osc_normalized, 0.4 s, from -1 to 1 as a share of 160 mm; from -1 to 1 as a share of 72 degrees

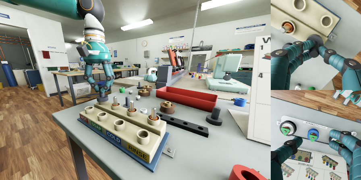R 360 -292 242, 1 0 -100, -52 86 0, 49, tips 0 -34 146, 12 33 147, -12 33 147. L 296 383 102, 0 0 -100, -64 76 0, 7, tips 0 12 145, 12 -11 146, -12 -13 146. Base. Camera 172 68 186, 66 70 -28, 73 -68 0

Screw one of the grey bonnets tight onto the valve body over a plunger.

[0.000, 0.000, 0.000, 0.000, 0.000, 0.000, 0.21, 0.000, 0.000, 0.000, 0.000, 0.000, 0.000, 0.000, 0.000, 0.000, 0.004, 0.001, 0.002, -0.001, 0.000, -0.106, 1.00, 0.000, -0.008, -0.002, 0.000, 0.012, -0.001, 0.000, 0.009, -0.002, 0.000, 0.000, 0.000]
